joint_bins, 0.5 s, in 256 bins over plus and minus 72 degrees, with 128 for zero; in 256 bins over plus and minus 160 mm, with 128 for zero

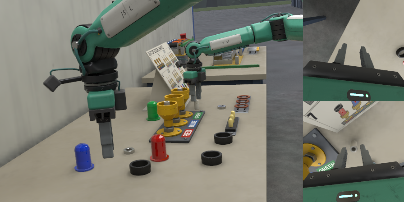R joints 90 69 -100 82 -88 80 -145, 598 -551 52, 0 1 -100, -37 -93 0, 34. L joints -43 134 29 94 121 -67 46, 603 405 182, 0 1 -100, 36 -93 -1, 34. Torso joints 589. Base. Camera 297 1076 442, 29 -93 -23, -96 -28 -8

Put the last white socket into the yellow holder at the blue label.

126 128 128 127 128 125 128 79 128 128 128 128 128 128 128 79 128 128 128 128
